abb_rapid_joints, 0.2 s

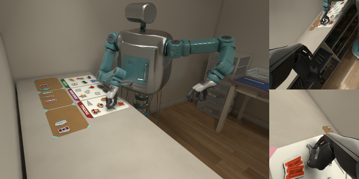R joints 30 7 -57 116 -9 -99 53, 414 -1 -2, 0 1 -100, 100 5 0, 12, tips 18 28 106, 18 65 108, 6 45 63. L joints 79 125 -87 124 125 -47 -59, 272 459 132, 0 0 -100, -77 64 0, 28, tips 16 -17 107, 16 -76 107, 6 -44 75. Torso joints 261. Base. Camera 1115 546 535, -80 -44 -41, -51 86 7
T_ROB_R: MoveAbsJ [30.2,7.2,-57.4,115.5,-8.9,-98.7,53.3], vmax, fine, tool0;
T_ROB_R: g_MoveTo 12.2;
T_ROB_R: Set_thumb [17.6,27.7,106.3];
T_ROB_R: Set_index [17.8,65.0,107.7];
T_ROB_R: Set_middle [6.4,44.6,63.1];
T_ROB_L: MoveAbsJ [78.9,125.2,-87.1,123.9,125.0,-47.4,-58.7], vmax, fine, tool0;
T_ROB_L: g_MoveTo 28.2;
T_ROB_L: Set_thumb [16.4,-16.9,106.6];
T_ROB_L: Set_index [16.3,-76.5,107.2];
T_ROB_L: Set_middle [6.3,-43.6,74.8];
Set_torso [261.2];
Set_base [0.0,0.0,0.0];

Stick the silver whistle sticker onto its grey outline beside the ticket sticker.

T_ROB_R: MoveAbsJ [30.2,7.2,-57.4,115.5,-8.8,-98.9,53.2], vmax, fine, tool0;
T_ROB_R: g_MoveTo 14.2;
T_ROB_R: Set_thumb [17.6,25.7,106.3];
T_ROB_R: Set_index [17.8,66.0,107.7];
T_ROB_R: Set_middle [6.4,44.7,63.0];
T_ROB_L: MoveAbsJ [78.9,125.2,-87.0,123.9,125.0,-47.4,-58.7], vmax, fine, tool0;
T_ROB_L: g_MoveTo 28.3;
T_ROB_L: Set_thumb [16.6,-17.0,106.0];
T_ROB_L: Set_index [16.3,-76.6,107.2];
T_ROB_L: Set_middle [6.3,-43.6,74.9];
Set_base [0.2,0.2,0.0];
